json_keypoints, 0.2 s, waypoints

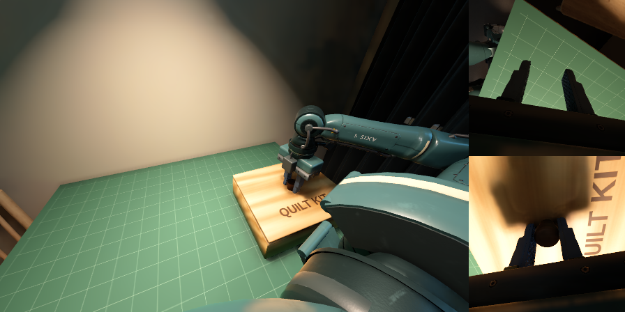R 262 -406 904, -1 -1 -100, -99 15 1, 29. L 373 335 966, -1 0 -100, 100 1 -1, 44. Base. Head -38 35. Camera 99 -54 1256, 65 -50 -57, -61 -79 0
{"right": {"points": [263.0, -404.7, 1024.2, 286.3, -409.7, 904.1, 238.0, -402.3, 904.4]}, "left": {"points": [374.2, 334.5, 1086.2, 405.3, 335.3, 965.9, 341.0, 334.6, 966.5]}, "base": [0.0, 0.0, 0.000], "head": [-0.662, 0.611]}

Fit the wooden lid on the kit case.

{"right": {"points": [263.4, -404.3, 1023.7, 272.6, -407.2, 903.7, 252.3, -404.1, 903.8]}, "left": {"points": [374.1, 334.7, 1086.0, 405.2, 335.4, 965.7, 340.9, 334.7, 966.3]}, "base": [-0.1, -0.1, 0.000], "head": [-0.661, 0.611]}
